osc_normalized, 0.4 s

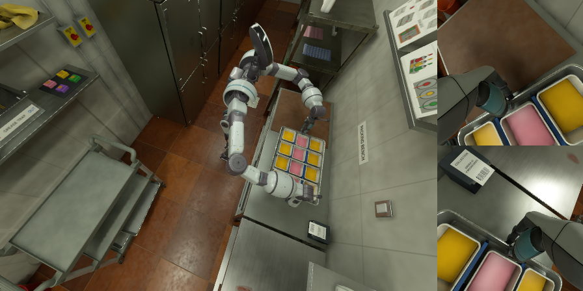R 618 -612 120, 0 60 -80, -2 -80 -60, 0, tips 22 54 151, 30 71 155, 4 72 156. L 630 -27 124, -2 -59 -81, -2 -81 59, 0, tips 22 -54 151, 29 -72 156, 5 -72 156. Base. Camera 157 -1013 1288, -15 44 -89, 93 37 3

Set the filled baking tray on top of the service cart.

[-0.001, 0.191, 0.377, 0.000, 0.000, 0.000, 1.00, 0.000, 0.000, 0.000, 0.000, 0.000, 0.000, 0.000, 0.000, 0.000, -0.004, 0.190, 0.380, 0.000, 0.000, 0.000, 1.00, 0.000, 0.000, 0.000, 0.000, 0.000, 0.000, 0.000, 0.000, 0.000, 0.000, 0.000, 0.000]
